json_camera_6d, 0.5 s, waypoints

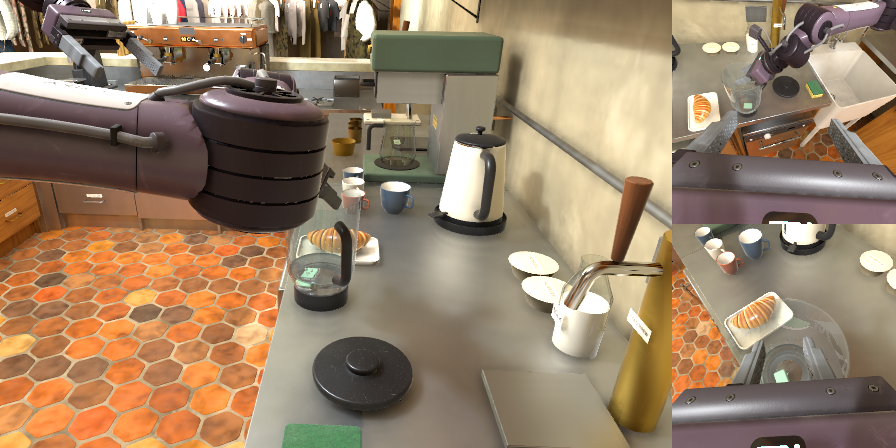R -24 -45 853, 41 38 83, 81 25 -52, 45. L -326 -244 766, 72 68 -12, -42 29 -86, 110. Camera 513, 2 -91 -41
{"right": {"position": [-0.024, -0.045, 0.853], "rotation": [0.407, -0.891, 0.202, 0.814, 0.254, -0.523], "gripper": 0.045}, "left": {"position": [-0.326, -0.244, 0.766], "rotation": [0.549, -0.672, -0.497, -0.417, 0.295, -0.860], "gripper": 0.110}}

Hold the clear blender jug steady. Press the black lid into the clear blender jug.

{"right": {"position": [-0.021, -0.081, 0.811], "rotation": [0.438, -0.883, 0.170, 0.770, 0.271, -0.578], "gripper": 0.080}, "left": {"position": [-0.283, -0.187, 0.795], "rotation": [0.528, -0.711, -0.464, -0.325, 0.335, -0.884], "gripper": 0.110}}
